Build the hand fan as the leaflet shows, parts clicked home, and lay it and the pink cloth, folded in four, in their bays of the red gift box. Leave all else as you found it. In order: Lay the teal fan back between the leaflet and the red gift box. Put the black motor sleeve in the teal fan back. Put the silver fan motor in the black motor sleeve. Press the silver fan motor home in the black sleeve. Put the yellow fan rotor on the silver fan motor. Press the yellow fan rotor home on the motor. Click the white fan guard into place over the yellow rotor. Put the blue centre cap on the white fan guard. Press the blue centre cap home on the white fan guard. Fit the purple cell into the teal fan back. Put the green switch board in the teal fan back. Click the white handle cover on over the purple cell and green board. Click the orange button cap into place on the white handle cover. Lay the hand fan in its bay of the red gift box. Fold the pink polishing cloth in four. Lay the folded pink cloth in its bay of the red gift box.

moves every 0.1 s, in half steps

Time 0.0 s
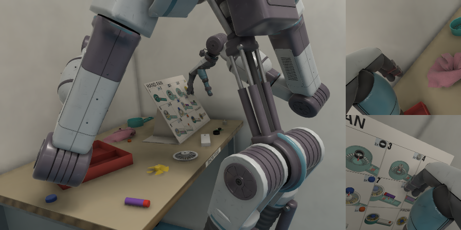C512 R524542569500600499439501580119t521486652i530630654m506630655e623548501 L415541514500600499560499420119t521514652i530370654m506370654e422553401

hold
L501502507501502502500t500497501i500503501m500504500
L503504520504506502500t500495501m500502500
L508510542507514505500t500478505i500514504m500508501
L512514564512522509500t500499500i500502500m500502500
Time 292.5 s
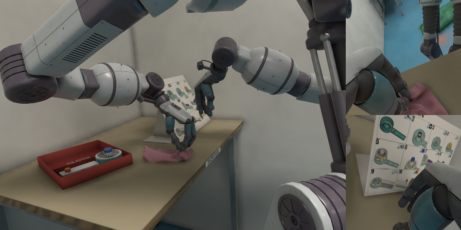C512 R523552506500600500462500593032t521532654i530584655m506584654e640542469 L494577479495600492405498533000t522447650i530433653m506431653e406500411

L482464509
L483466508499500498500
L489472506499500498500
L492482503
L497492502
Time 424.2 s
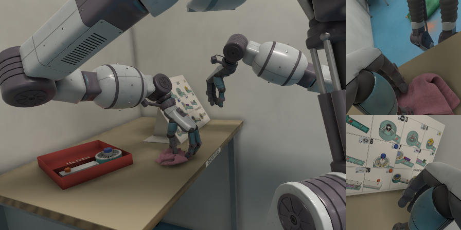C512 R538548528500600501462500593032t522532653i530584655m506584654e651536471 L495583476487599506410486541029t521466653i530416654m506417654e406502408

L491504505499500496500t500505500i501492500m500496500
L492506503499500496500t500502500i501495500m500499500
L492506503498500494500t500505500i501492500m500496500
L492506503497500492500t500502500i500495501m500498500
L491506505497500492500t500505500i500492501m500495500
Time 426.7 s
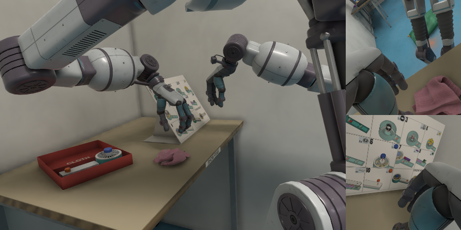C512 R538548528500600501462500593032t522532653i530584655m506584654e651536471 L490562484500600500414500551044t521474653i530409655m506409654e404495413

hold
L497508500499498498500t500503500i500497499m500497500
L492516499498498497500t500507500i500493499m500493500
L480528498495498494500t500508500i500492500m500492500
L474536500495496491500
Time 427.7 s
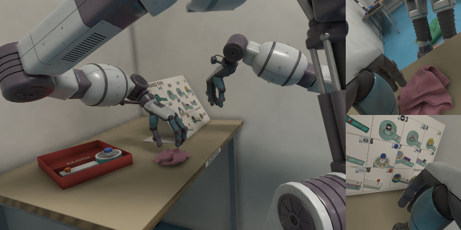C512 R538548528500600500462500593032t522532653i530584655m506584654e651536471 L484577483511599494412512547061t521483653i530401655m506401654e405499409

L498536501
L498530501498500497500
L500524500
L500516500499500498500
L500510500t501498500i500502500m500502500
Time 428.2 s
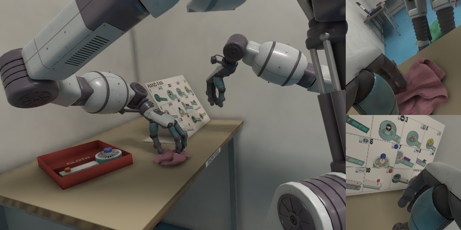C512 R538548528500600501462500593032t522532653i530584655m506584654e651536471 L484583483513599493413515547061t521483653i530401655m506401654e407503410

L498504501499500498500t501495500m500501500
L496504501t501490500i500505500m500502500
L494504502t501484499i500508499m500504499
L494504502500500497500t501482498i500510499m500506499
L495502504t501485497i500509498m500507499
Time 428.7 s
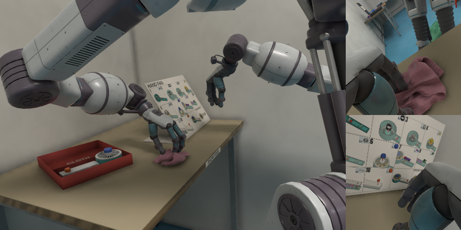C512 R538549528500600500462500593032t522532653i530584655m506584654e651536471 L483583484514599492413516547039t522468652i530410654m506406654e407503410

L495500504499500498500t501490498i500508499m500507500
L495498504t500493499i500507499m500506500
L494500502m500505500
L494500502t500496500i500504500m500505500
L494500502t500497500i500504500m500504500
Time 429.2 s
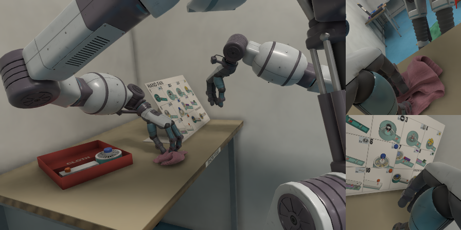C512 R538548528500600501462500593032t522532653i530584655m506584654e651536471 L481583484514599492413517547017t523456650i530421653m506416654e407503410

L495500504t500497500i500504500m500504500
L494500505t500496499i500504499m500504499
L494502505499500498500t500497500i500503500
L494502502m500503500
L494502502500500497500t500496499i500503500m500503500
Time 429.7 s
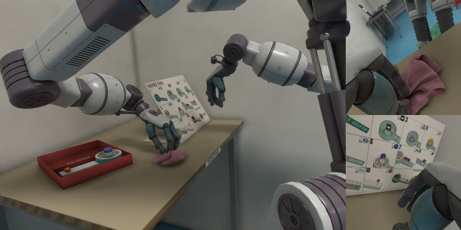C512 R538548528500600500462500593032t522532653i530584655m506584654e651536471 L480584485515598491413518547008t523452650i530426653m506421653e407504411

L494500502500500497500t500495499i500504499m500504500
L495500504498500497500t500495499i500504499
L497500502498500497500m500502500
Lt500502501i500500501
Lt499504502i500498502
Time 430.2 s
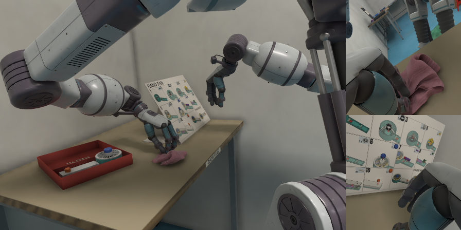C512 R538548528500600500462500593032t522532653i530584655m506584654e651536471 L479583486518598490414520546001t523448650i530429653m506425653e407504411

Lt499506502m500500501
Lt499505502i500498501
hold
Lt500503501
hold
L500498500t500502500i500499500
L500494500t500505501i500497501m500498501
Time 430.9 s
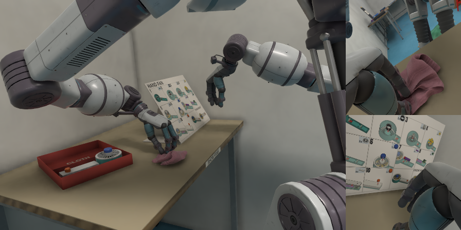C512 R538548528500600500462500593032t522532653i530584655m506584654e651536471 L479583486518598491414520546009t522455652i530426654m506425654e407504411

L500488500t500508501i500494501m500496501
L500484500t500508501m500495501
L500478500t500504500i500498500m500498500
L500474500t500505500i500496500m500497500
L500474497t500507500i500493500m500494500e492482499
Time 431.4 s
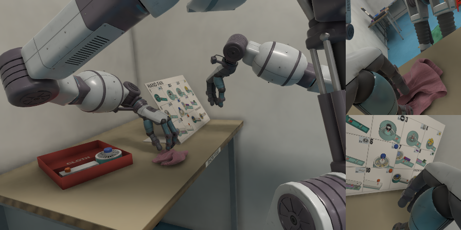C512 R538548528500600501462500593032t522532653i530584655m506584654e651536471 L479579486517598491414520546023t521464653i530420655m506420655e406502410

L501480492501500504500t500508500i500491500m500492500
L500486484503500508500t500506500i500494500
L500492480506500511500
L500496477507500512500
L501498476507500512500
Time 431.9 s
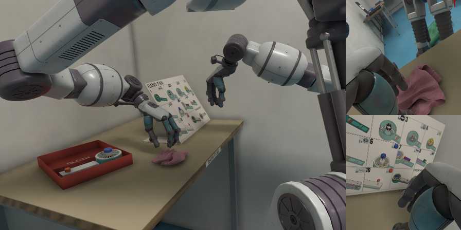C512 R538548528500600500462500593032t522532653i530584655m506584654e651536471 L479575482510599494412512547040t521472653i530412655m506412655e403498407

L501504479506500511500
L502512486503500508500
L499522493502500506500
L500528497
L500528500
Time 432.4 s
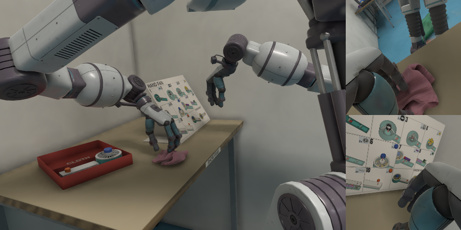C512 R538548528500600500462500593032t522532653i530584655m506584654e651536471 L478579479504600498412504547040t521472653i530412655m506412655e402498405

L500526500
L500520500
L500514500
hold
L500502500
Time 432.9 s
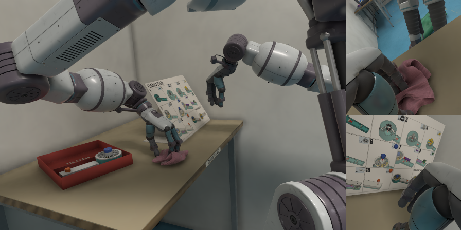C512 R538548528500600501462500593032t522532653i530584655m506584654e651536471 L478584479504600498412505547040t521472653i530412655m506412655e403500405

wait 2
L502502499t500496500i500505500m500504500
L506504498t501493499i500505499m500503499
L506504498t501486497i500509498m500505498
L503504498t502481496i500512497m500506498
L500504500
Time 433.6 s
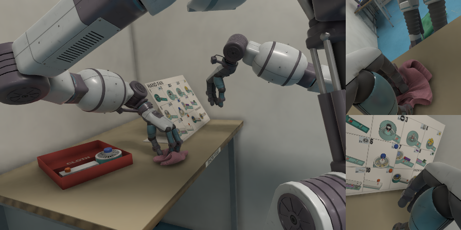C512 R538548528500600500462500593032t522532653i530584655m506584654e651536471 L479584479504600498412505547018t522458651i530421653m506418653e404500405

L500504500m500504500
L500504500t499500500i500501500
L500504500t499505502i500499501
L500504500t499503502i500500501m500501501
L503506498t499502501
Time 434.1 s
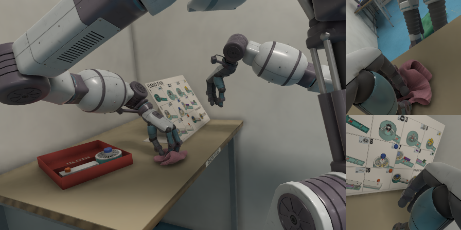C512 R538548528500600501462500593032t522532653i530584655m506584654e651536471 L480584479504600498412505547010t522454651i530426652m506422653e404500405

L505506496t500495499i500503500m500504500
L506506495t501490497i500506499m500505499
L509506495t501489497i500506499
L508504497i500505499m500504500
L509504495t501491498m500503500
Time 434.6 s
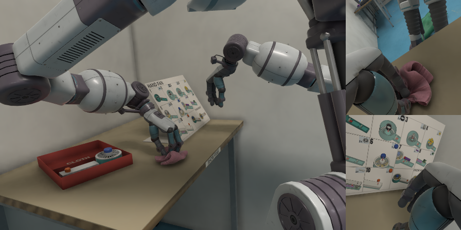C512 R538548528500600500462500593032t522532653i530584655m506584654e651536471 L481585478504600498412505547001t522451650i530431652m506427652e404501405

L508506494t501491497i500505499m500503500
L508506494t501490497
L506506495t501489497i499506498m500502500
Li499506498m500502500
L503504498t501488496i500507498m500503500
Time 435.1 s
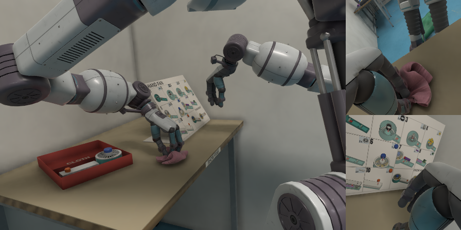C512 R538548528500600500462500593032t522532653i530584655m506584654e651536471 L482584477504600498412504547000t522451651i529431653m506430653e404501405

hold
Lt501487496i500508498m500503499
L502506499
Li499508497m500503499
Lt501486495i500509497m500504499
Li500509497
hold
L500500500t501485495
L500498500
L502496499
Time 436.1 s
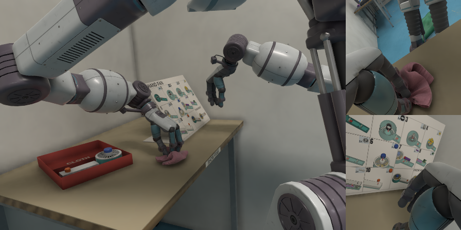C512 R538548528500600500462500593032t522532653i530584655m506584654e651536471 L483584477504600498412504547000t522451652i530432654m505431653e404501405

L502496499i499510496m501504498
L502496499
L500496500
L500494500
L500494500
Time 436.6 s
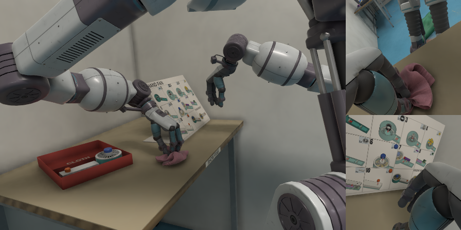C512 R538548528500600501462500593032t522532653i530584655m506584654e651536471 L483583477504600498412504547000t522451652i529432654m506431654e404500405

L502492499
L502486499
L502480499501498502500
L503474498
L505470496
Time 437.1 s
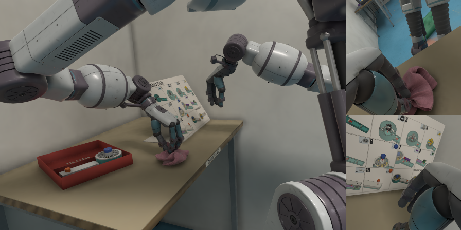C512 R538548528500600501462500593032t522532653i530584655m506584654e651536471 L483579477503600498411503546000t522451652i529432654m506431654e403499404

L505468496
L505470496
L503476498
L504482499
L503490500
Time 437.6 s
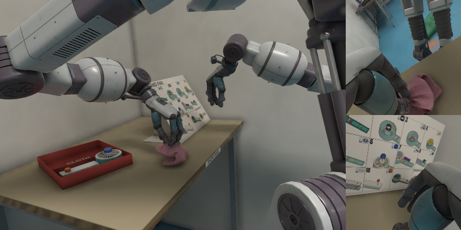C512 R538548528500600501462500593032t522532653i530584655m506584654e651536471 L484572476503600498411503546000t522451652i529432654m506431654e401496403

hold
hold
hold
L503494498
L508484494
L513468490501500502500
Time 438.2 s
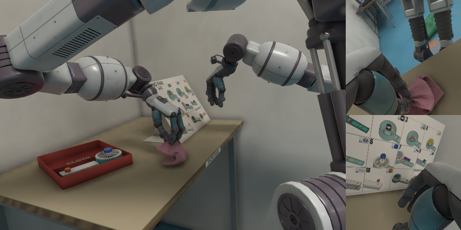C512 R538548528500600501462500593032t522532653i530584655m506584654e651536471 L485570476503600498411504546000t522451652i529432654m506431654e401496403

L517456486
L520448484500502503500
L522446480500502503500e492478503
L527448479
L531450478501500502500
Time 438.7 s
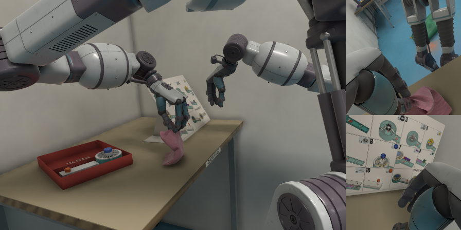C512 R538548528500600501462499593032t522532653i530584655m506584654e651536471 L490557472501600499412501547000t522451652i529432654m506431653e399491403

L540454474
L546456471
L551460470
L552464469
L554472468
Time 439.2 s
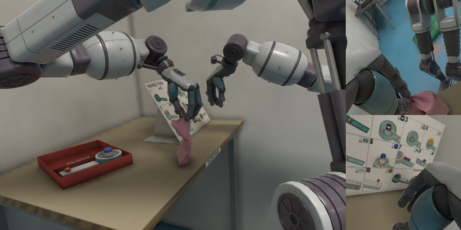C512 R538548528500600500462500593032t522532653i530584655m506584654e651536470 L502546465500600500412500547000t522451652i529432654m506431653e400491406

L555480467
L560490466
L561496465
L560500466e515518526
L555500470
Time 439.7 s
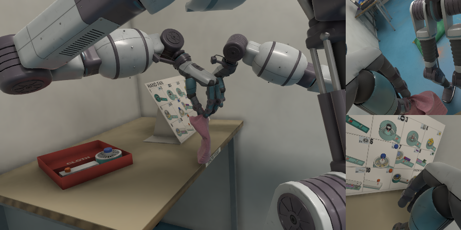C512 R538548528500600501462500593032t522532653i530584655m506584654e651536471 L517544456500600500412500547000t522451652i529432654m506431653e403495411

L541500478
L529500485
L514500492
hold
hold
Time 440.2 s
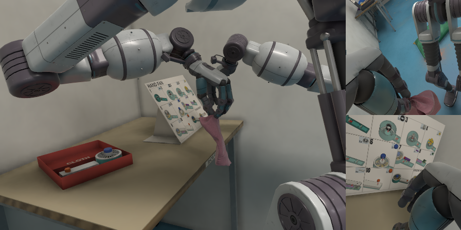C512 R538548528500600501462500593032t522532653i530584655m506584654e651536471 L523544452500600500412500547000t522451652i529432654m506431653e405498414

hold
hold
hold
hold
hold
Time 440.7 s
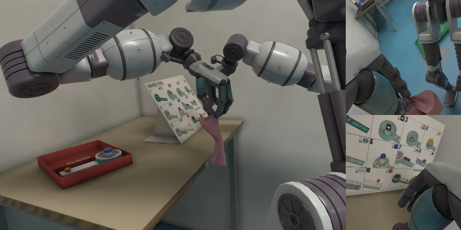C512 R538548528500600501462500593032t522532653i530584655m506584654e651536471 L523544452501600500412501547000t522451652i529432654m506431653e405498414

hold
hold
hold
hold
hold
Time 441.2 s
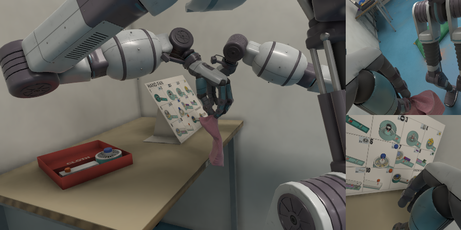C512 R538548528500600501462500593032t522532653i530584655m506584654e651536471 L523544452501600500412501547000t522451652i529432654m506431653e405498414

hold
hold
hold
hold
hold
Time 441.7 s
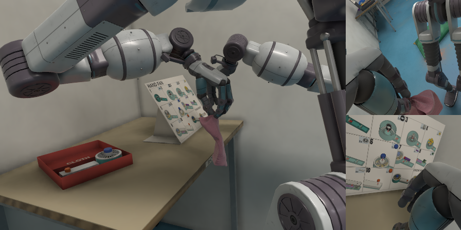C512 R538548528500600501462500593032t522532653i530584655m506584654e651536471 L523544452501600500412501547000t522451652i529432654m506431653e405498414

hold
hold
hold
hold
hold
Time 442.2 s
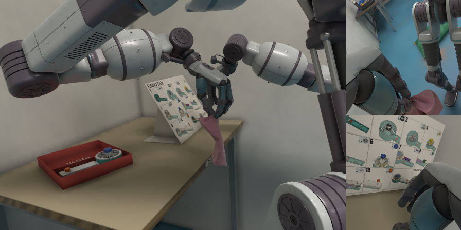C512 R538548528500600501462500593032t522532653i530584655m506584654e651536471 L523544452501600500412501547000t522451652i529432654m506431653e405498414

hold
L500506500
L500516500
L500530500
L497540500
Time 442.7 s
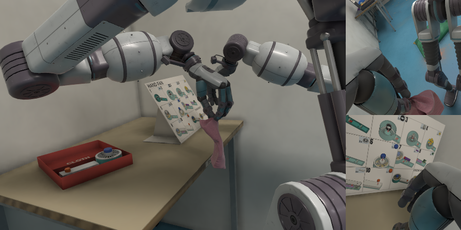C512 R538548528500600501462500593032t522532653i530584655m506584654e651536471 L523547453501600500412501547000t522451652i529432654m506431653e406499413

L496546501501500502500
L492546503
L485544507
L474538513
L465534520
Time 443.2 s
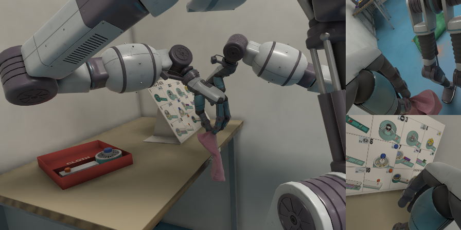C512 R538548528500600500462500593032t522532653i530584655m506584654e651536471 L520558454500600500412500547000t522451652i529432654m506431653e406502410

L460530521
L459528522
L459526522
L459528522
L459528522
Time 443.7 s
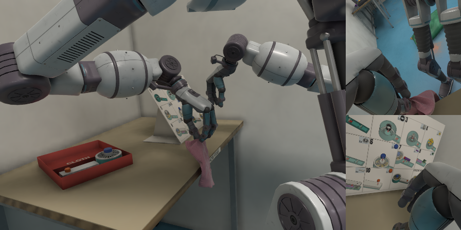C512 R538548528500600501462500593032t522532653i530584655m506584654e651536471 L510565459500600500412500547000t522451652i529432654m506431653e404500405

L460528521
L462528520
L462528520e495492494
L463526521e495492497
L463522521
